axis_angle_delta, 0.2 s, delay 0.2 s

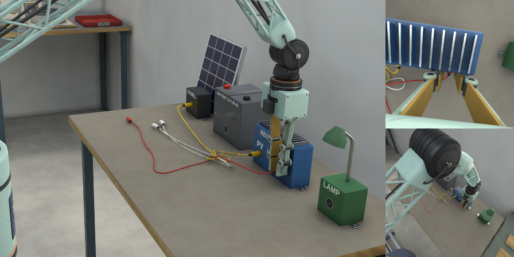R 889 -84 866, 0 0 -100, 0 -100 0, 28. Camera -2 -1384 1552, 40 85 -35, 91 -41 3

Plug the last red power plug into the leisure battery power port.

position: -3.7 0.4 4.0; rotation: -0.02 -0.09 1.00 1.5
